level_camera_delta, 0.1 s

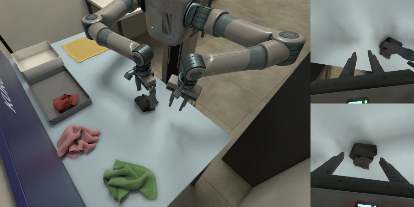R -49 689 590, 0 100 0, -54 0 84, 125. L 98 633 487, -12 98 13, -91 -16 39, 40. Base. Camera 765, 0 79 62, 100 0 0

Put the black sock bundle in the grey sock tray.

R501522500500500500500 B500500500
